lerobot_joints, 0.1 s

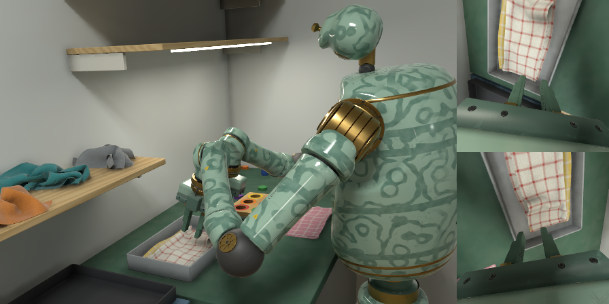R joints 53 -4 -54 93 143 147 90, 479 36 102, 28 0 -96, 96 0 28, 31. L joints 42 36 -38 123 90 -136 11, 470 205 113, 34 0 -94, -94 0 -34, 28. Torso joints 310. Base. Camera -107 1129 579, 43 -87 -24, -90 -43 -5
{"right_j1.pos": 52.9, "right_j2.pos": -3.9, "right_j3.pos": -53.8, "right_j4.pos": 93.0, "right_j5.pos": 142.6, "right_j6.pos": 147.1, "right_j7.pos": 90.1, "right_grip.pos": 28, "left_j1.pos": 42.2, "left_j2.pos": 36.0, "left_j3.pos": -37.9, "left_j4.pos": 122.8, "left_j5.pos": 90.1, "left_j6.pos": -136.3, "left_j7.pos": 11.4, "left_grip.pos": 26, "t1.pos": 309.9, "forward.pos": 0.0, "left.pos": 0.0, "turn_left.pos": 0.0}

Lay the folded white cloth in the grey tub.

{"right_j1.pos": 52.5, "right_j2.pos": -7.1, "right_j3.pos": -48.7, "right_j4.pos": 83.2, "right_j5.pos": 145.7, "right_j6.pos": 143.2, "right_j7.pos": 87.1, "right_grip.pos": 28, "left_j1.pos": 42.3, "left_j2.pos": 35.9, "left_j3.pos": -37.9, "left_j4.pos": 122.8, "left_j5.pos": 90.1, "left_j6.pos": -136.3, "left_j7.pos": 11.4, "left_grip.pos": 26, "t1.pos": 309.9, "forward.pos": 0.0, "left.pos": 0.2, "turn_left.pos": 0.0}
